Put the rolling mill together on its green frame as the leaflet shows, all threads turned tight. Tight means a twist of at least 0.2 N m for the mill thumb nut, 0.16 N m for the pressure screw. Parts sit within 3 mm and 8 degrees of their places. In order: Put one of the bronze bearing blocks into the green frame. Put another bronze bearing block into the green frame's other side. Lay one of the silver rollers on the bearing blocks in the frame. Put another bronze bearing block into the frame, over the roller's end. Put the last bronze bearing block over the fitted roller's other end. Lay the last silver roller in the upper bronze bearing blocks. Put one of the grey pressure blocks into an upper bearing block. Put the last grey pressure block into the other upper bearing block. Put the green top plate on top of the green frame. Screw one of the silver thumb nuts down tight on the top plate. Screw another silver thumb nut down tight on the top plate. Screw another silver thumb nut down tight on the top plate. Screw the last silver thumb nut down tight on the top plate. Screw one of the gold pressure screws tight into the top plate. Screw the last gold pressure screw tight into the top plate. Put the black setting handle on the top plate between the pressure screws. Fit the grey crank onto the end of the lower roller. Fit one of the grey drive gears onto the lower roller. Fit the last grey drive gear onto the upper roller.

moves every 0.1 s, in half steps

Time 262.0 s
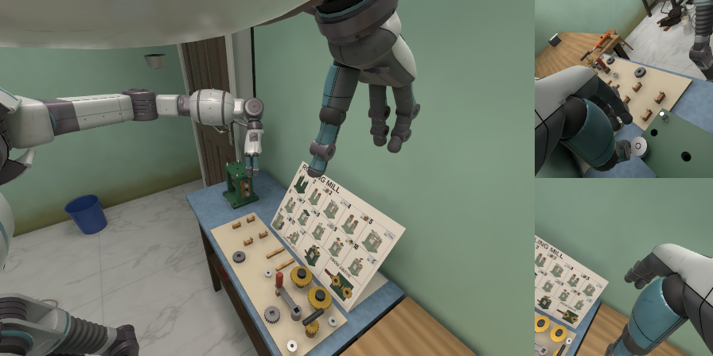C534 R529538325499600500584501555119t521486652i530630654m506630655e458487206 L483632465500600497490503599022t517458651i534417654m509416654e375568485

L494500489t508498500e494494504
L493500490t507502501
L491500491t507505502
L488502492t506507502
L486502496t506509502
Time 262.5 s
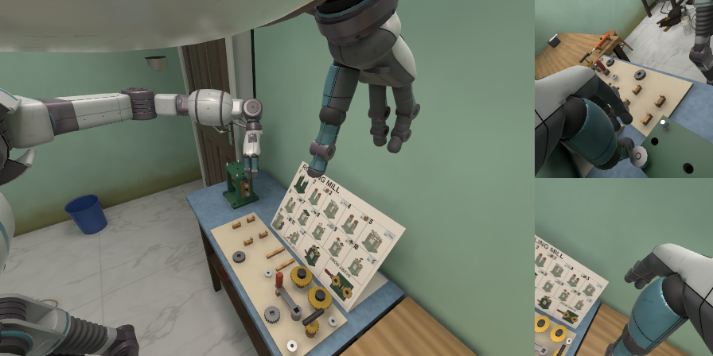C534 R529539325499600500584501555119t521486652i530630654m506630655e458487206 L482632462501600497490503599021t521458651i534417654m509416654e374568486

L485502500t505510503
L484502502t505512503
L484504506t505513503
L484504511t505515503
L485504513t504517503
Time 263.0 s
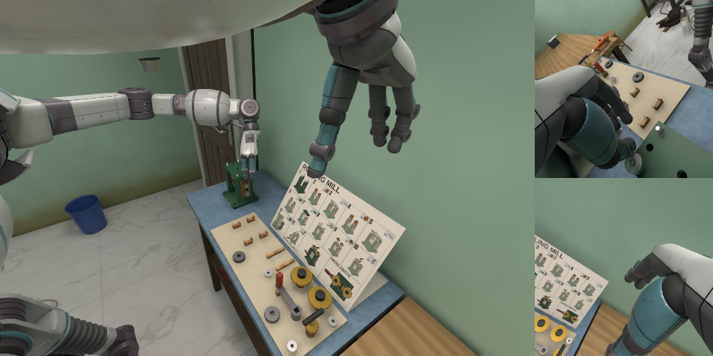C534 R529539325499600500584501555119t521486652i530630654m506630655e458487206 L479632461501600497490503599022t524458652i534417654m509416654e372568487

L486504516t503519503
L487506518t500520503
L491506520t498521503
L494506524t496523503
L501504522t492521502
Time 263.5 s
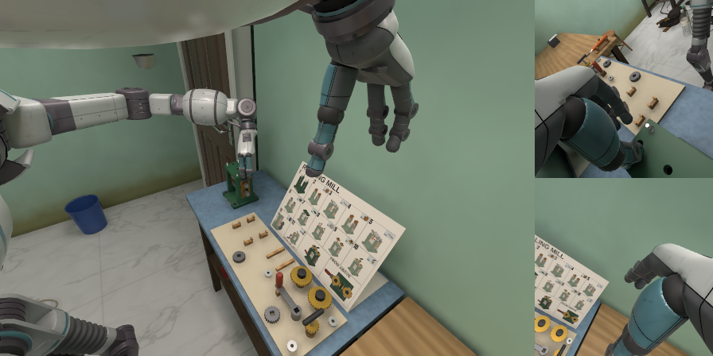C534 R528538325500600500584501555119t521486652i530630654m506630655e459487206 L476632465500600497489503599037t530474655i534417654m509416654e369568487

L505504518t491515501
L508502512t491506500
L507502510t492500499
L507502508t493495499
L508502506t495492499
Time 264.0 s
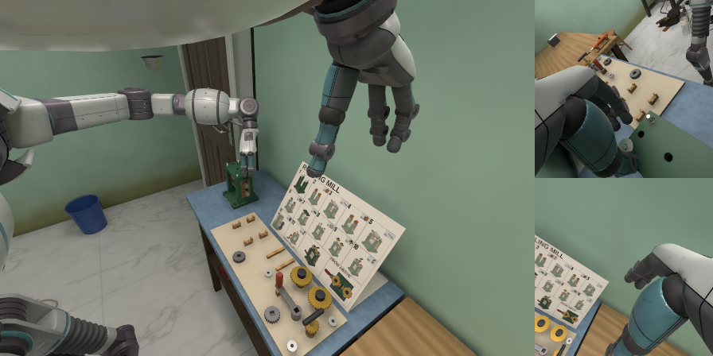C534 R529538325499600500584501555119t521486652i530630654m506630655e459487206 L478632467500600497489503599044t519480654i534417654m509416654e371568487

L510502507t498491499
L509502504t499489499
Lt500489499
Lt500489499
Lt501489498
Lt501488498
